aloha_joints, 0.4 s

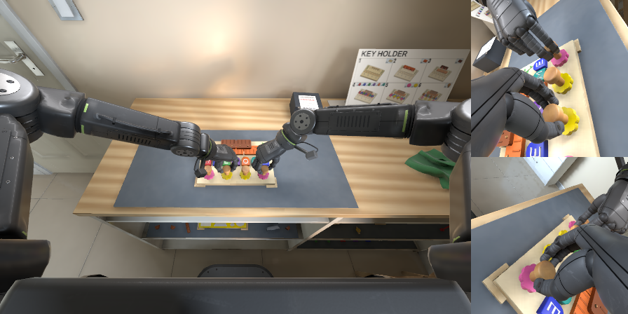R joints 94 42 -119 101 126 -43 -68, 444 -99 67, 0 -1 -100, -24 97 -1, 21, tips 13 23 104, 20 56 105, 5 57 105, -8 34 53, -18 33 48. L joints 100 33 -126 114 66 -25 28, 442 31 66, -1 2 -100, -40 92 2, 20, tips 12 -24 104, 20 -56 105, 5 -58 105, -8 -34 53, -18 -33 48. Torso joints 731. Base. Head 0 54. Camera 128 -1 571, 59 0 -81, 0 -100 0
[1.745, 0.579, -2.205, 1.987, 1.159, -0.429, 0.484, 0.25, 0.012, -0.024, 0.104, 0.020, -0.056, 0.105, 0.005, -0.058, 0.105, -0.008, -0.034, 0.053, -0.018, -0.033, 0.048, 1.643, 0.732, -2.071, 1.764, 2.195, -0.752, -1.191, 0.26, 0.013, 0.023, 0.104, 0.020, 0.056, 0.105, 0.005, 0.057, 0.105, -0.008, 0.034, 0.053, -0.018, 0.033, 0.048, 0.731, 0.000, 0.000, 0.000, 0.001, 0.941]

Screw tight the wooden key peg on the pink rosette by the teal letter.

[1.620, 0.601, -2.036, 1.811, 1.930, -0.577, -0.681, 0.07, 0.014, -0.036, 0.101, 0.019, -0.049, 0.103, 0.005, -0.050, 0.103, -0.008, -0.034, 0.051, -0.017, -0.033, 0.045, 1.798, 0.759, -2.280, 1.945, 1.880, -0.392, -0.519, 0.07, 0.014, 0.036, 0.100, 0.019, 0.048, 0.103, 0.005, 0.049, 0.103, -0.008, 0.034, 0.051, -0.017, 0.033, 0.046, 0.729, 0.000, 0.000, 0.000, 0.002, 0.941]
